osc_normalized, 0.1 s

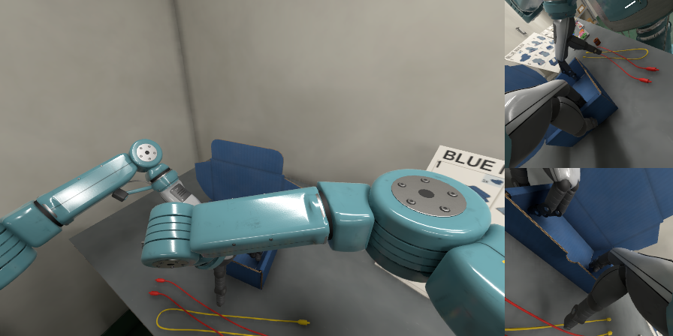R 455 70 839, -12 -17 -98, 90 -43 -4, 96, tips 15 -13 123, 21 105 124, 6 104 126. L 555 215 832, 3 -1 -100, 27 96 -1, 3, tips 12 -38 123, 17 -56 123, 3 -56 123. Base. Head 8 31. Camera 216 11 1246, 85 12 -52, 13 -99 0

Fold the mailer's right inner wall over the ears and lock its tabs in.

[-0.003, -0.018, -0.026, -0.014, 0.011, -0.004, -1.00, 0.000, 0.000, 0.000, 0.000, 0.000, 0.000, 0.000, 0.000, 0.000, 0.000, 0.000, 0.000, 0.000, 0.000, 0.000, 1.00, 0.000, 0.000, 0.000, 0.000, 0.000, 0.000, 0.000, 0.000, 0.000, 0.000, 0.001, 0.001, 0.000, 0.000]
